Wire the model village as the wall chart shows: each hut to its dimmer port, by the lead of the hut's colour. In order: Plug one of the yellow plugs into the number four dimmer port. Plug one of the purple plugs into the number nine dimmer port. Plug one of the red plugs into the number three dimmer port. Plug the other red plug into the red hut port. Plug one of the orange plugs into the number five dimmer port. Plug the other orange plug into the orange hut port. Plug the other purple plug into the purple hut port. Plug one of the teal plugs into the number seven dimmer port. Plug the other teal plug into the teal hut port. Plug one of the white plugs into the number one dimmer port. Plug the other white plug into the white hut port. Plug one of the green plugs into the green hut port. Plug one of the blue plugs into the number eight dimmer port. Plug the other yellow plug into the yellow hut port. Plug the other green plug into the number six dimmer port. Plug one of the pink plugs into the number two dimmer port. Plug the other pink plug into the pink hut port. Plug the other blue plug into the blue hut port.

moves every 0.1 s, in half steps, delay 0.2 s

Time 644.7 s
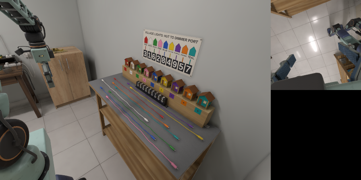C531 R388582401500600497556498417138e417479328

hold
R504500502
R518500507
R543502514502500500500
R573504519504498500500
R603504523506498500500
R631504522506498500500
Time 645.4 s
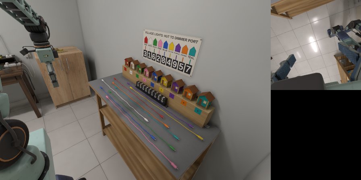C531 R394582404500600498556499417138e418479328

R651504517506498498500
R670504506508498496500
R683504490508496494500
R688504471506496492500
R686502455506498490500
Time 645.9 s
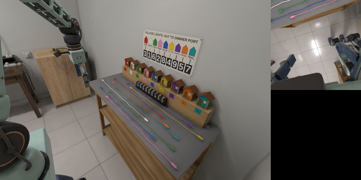C531 R439584407501600506559504419138e429478324

R673502442506498490500
R657502431505498488500
R638502426501498488500
R613500429500498490500
R591500436500498492500
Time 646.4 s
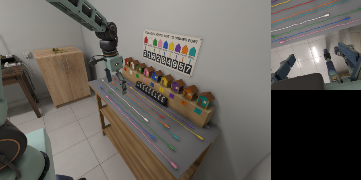C531 R481584393508599511561504421138e435477319

R562500449498500494500
R537500470498500494500
R517500487
hold
hold
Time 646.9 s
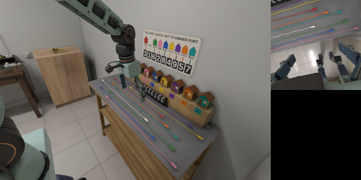C531 R500584379513599511562500422138e438477314

hold
hold
hold
B502503500
B504507500
B506512500
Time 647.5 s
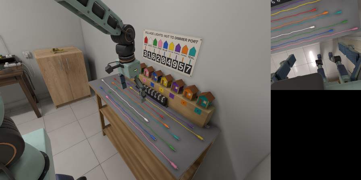C531 R500584379514598511562500422138e438476314

B508516500
B510520499
B513523499
B515527500
B516530500
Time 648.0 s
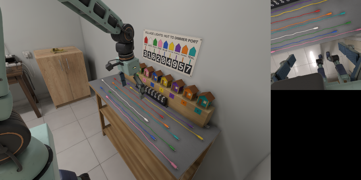C531 R499584387514598511562500421138e437476322

B517532499
B518534499
B519535500
B519537500
B520537499
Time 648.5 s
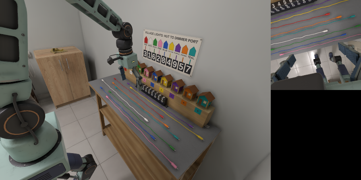C531 R497584408514598511562500421138e434476345

B520537499
B519537499
B519536499
B518534500
B517532500
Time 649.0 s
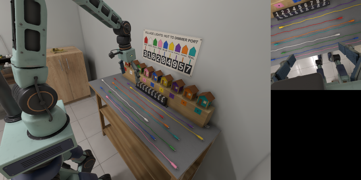C531 R494584431514598511561500421138e432476368

B516530500
B515527499
B513523499
B510520500
B508516500
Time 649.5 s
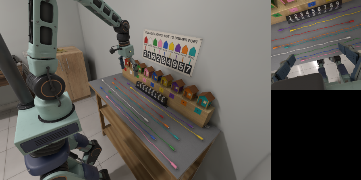C531 R492584448514598510561500421138e430476383

B506512500
B504507500
hold
hold
hold
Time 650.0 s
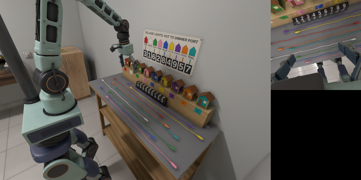C531 R491584457514598510561500421138e429476392

hold
hold
R500502500
R500514500e500514500
R500530500e500530500
R500542500e500540500
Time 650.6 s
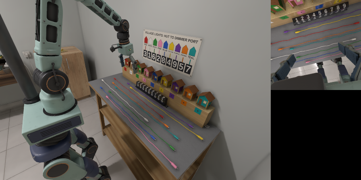C531 R491584456514598511561500421138e429476392

R500550500e502542504
R500550500e502542504
R500544500e502542500
R500540500e500542498
R500540500e500542500
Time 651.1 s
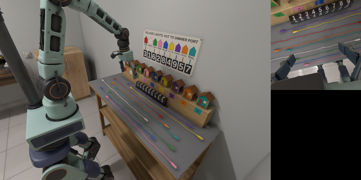C531 R491597457514598511561500421138e429489393

R500540500e498540500
R500540500e500540500
R500536500e498540498
R500526500e496538494
hold
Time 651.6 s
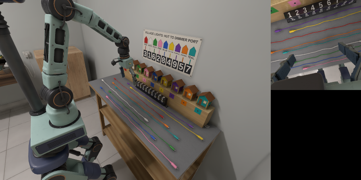C531 R491608457514598511561500421138e429500393

hold
hold
hold
hold
R499506514500486498486
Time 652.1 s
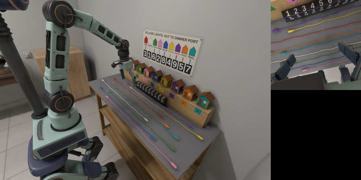C531 R491610457514598511561500421138e429503392

R499508528502470498472
R500508534502464498500
R500508534504464498465
R498510534504464498500
R498510534504464498477
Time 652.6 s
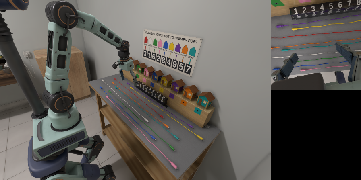C531 R491612462513598515577500436112e431504394

R500508534504464498500
R500508534504466498478
R500508534504466498500
R500508534504464500478
R500510534504464500500
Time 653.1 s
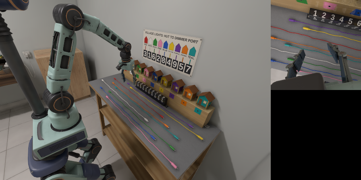C531 R491614471509597521593500462076e435506397

R500512534504464500478
R500514534506464500500
R503516532506464500478
R503518532504464500500
R503520532504464500486
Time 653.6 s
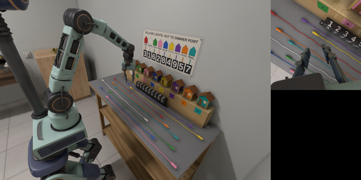C531 R491617481500596527600500499039e445510402

R503522530504464500500
R505522528504464502500
R505524528506464502500
R505528526506464502500
R505528524504466502500
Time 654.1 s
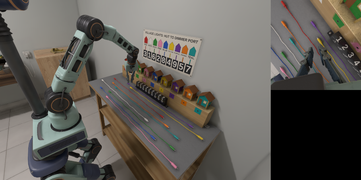C531 R492622490490595528594500534021e456518406

R505530522504466502500
R505530520504472502500
R505526518502480500500
R501516512
R500506504500496500500
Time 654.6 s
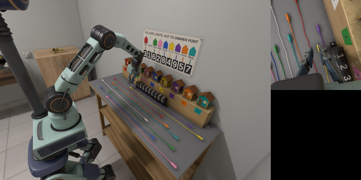C531 R494630496479594527580500560021e466528412

hold
R500500500
R500504500500502500496
R504520494
R508538490
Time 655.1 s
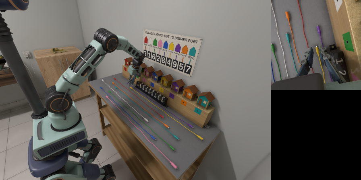C531 R494632497478594526578500563021e467529412

R506544490
R502538496e506512508
R500528498
R500522500
R500518498500500500500
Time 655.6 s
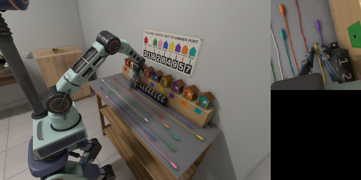C531 R495641495478594526578500563017e469532414

hold
hold
R500510498
R502502498
R502502496
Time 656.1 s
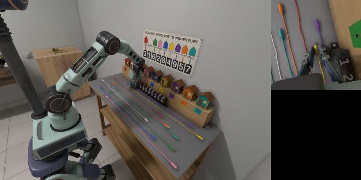C531 R495641495479594527578500563017e469532413

R504502494
R502504496
R500506498
R500506498500500500492
R500506498500500500492
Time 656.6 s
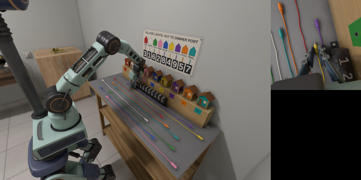C531 R496641495479594527578500563017e469532413

R500506498498500500492
R502506500498500500488
hold
hold
hold
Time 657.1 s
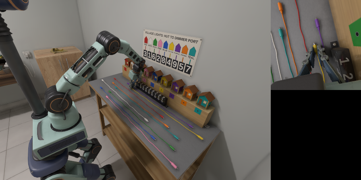C531 R495641495479594526578500563011e469532413

hold
R500486498500506500500
R500466496500514500500
R496450494500524500500
R494450490500530500500
R493452484500534500500
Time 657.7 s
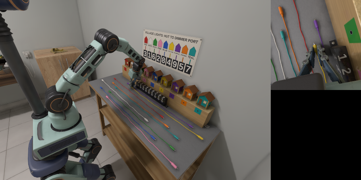C531 R495635494482594529584500554011e465527411

R493452478500536500500
R497454476500536500500
R499458474500536502500
R505464468500536502500
R510468464500534500500
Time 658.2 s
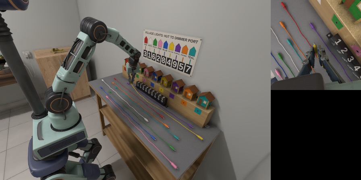C531 R494622488492594534597500523011e454515403

R518478463498534500500
R522486461498534500500
R526492461500536500500
R528498463500536500500
R530502463498536500500
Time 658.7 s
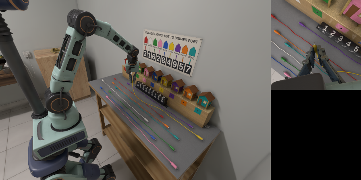C531 R499617477503594534599500489011e445509397

R530502463498534500500
R530502463500536498500
R532506465500536498500
R531516471498534498500
R531524475498536500500
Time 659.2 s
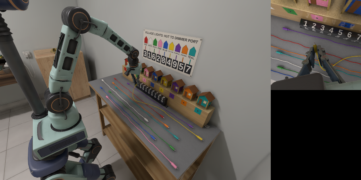C531 R506618468514594532592500460011e442507396

R527534487500536500500
R522540497500536498500
R516546507498536498500
R511546513500534498500
R511542513500524498500
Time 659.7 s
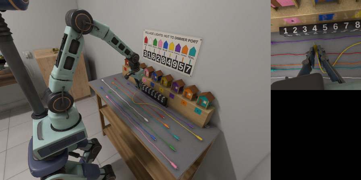C531 R514627465524594524570500429011e443510403

R512536509500512500500
R508522504
hold
hold
hold
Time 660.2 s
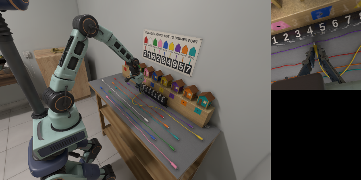C531 R516635467526594521562500421011e445514410

hold
hold
hold
hold
hold
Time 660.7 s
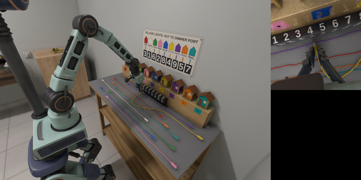C531 R516635467527594521562500421011e445514410

R508498506500502498500
R514494511
R515496513
R516498511
R516502511
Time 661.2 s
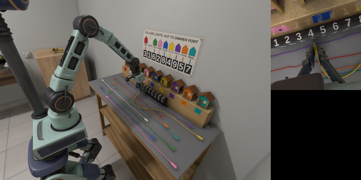C531 R518634468527594521561500421011e445515411

R515500513502500500500
R517496515
R521494517
R521494515
R517496513
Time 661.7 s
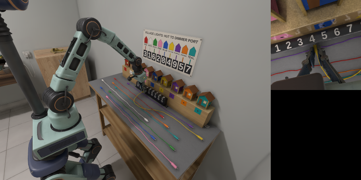C531 R521634471525595520561500421011e448517413

R504498502
R498500498
R496500496
hold
hold
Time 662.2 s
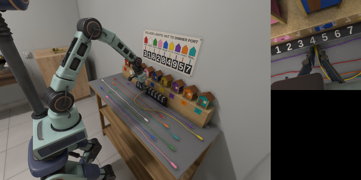C531 R522634471527594521561500421011e448517413

R498500498498500500510
hold
hold
hold
R494490496
R486470489500496500500
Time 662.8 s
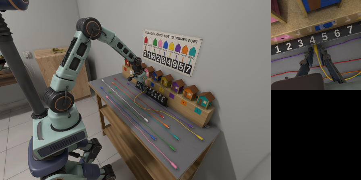C531 R522634471528594521561500421021e448517413

R479454481500488500500
R473452475500476502500
R469454477500466502500
R465454482500464502500
R458460496500464502500
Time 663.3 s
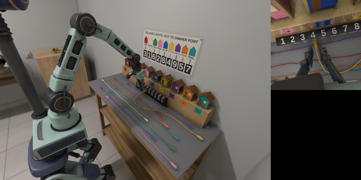C531 R517626467525594524569500427021e444511405

R453470512500464502500
R455482528500464502500
R458494540498464502500
R462500548500464500500
R462502550500464500500
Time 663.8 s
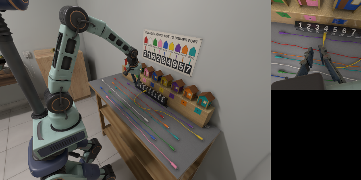C531 R506617468516594531589500455021e440507395

R464502548500464502500
R466502550500464502500
R464502550500466500500
R462502550502466500500
R464502550502464500500
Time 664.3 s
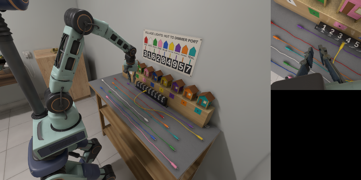C531 R496617482504594534599500488021e444509399

R466504550500464502500
R467506555500464502500
R471512557500464500500e522530539
R481522555500464500500e526536543
R489530556502464500500
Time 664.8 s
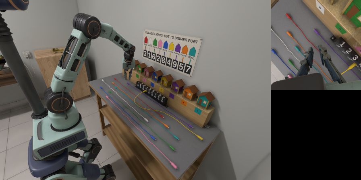C531 R485618497491594533597500525021e451516408

R502536552502464500500
R510540550500464500500
R516540543500470500500
R514536537502478500500
R511524525502486500500
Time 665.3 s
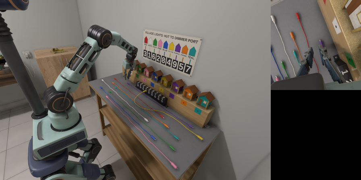C531 R484625510482594528584500554021e459528419

R506510510
hold
hold
hold
R504518496
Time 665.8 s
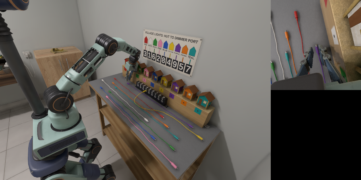C531 R487631516478594526577500563021e464537425

R508536492
R508542492
R504536496
R500530498
R500524498
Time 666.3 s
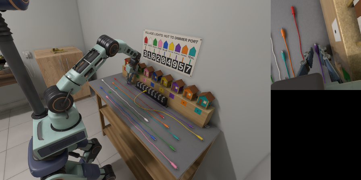C531 R488637515478594526578500563021e465539425

hold
R500510500
R500510500498500500490
R500510500498500500490
R500510498500500500490
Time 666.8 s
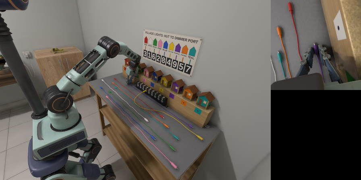C531 R488640515478594527578500563021e466540425

R498508498500500500487
R498508498
hold
hold
hold
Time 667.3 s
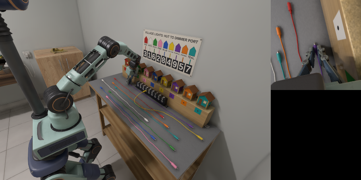C531 R488641515479594527578499563011e466540425

R498486496498504500500
R496460492498510500500
R491434480500518500500
R486426459500526502500
R487424445500532502500
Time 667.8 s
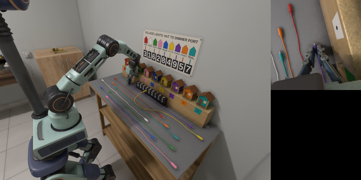C531 R488637514480594527580500560011e465537424

R491428434500534500500
R507444426500534500500
R528462419498534502500
R546482418498534502500
R556494420498534502500
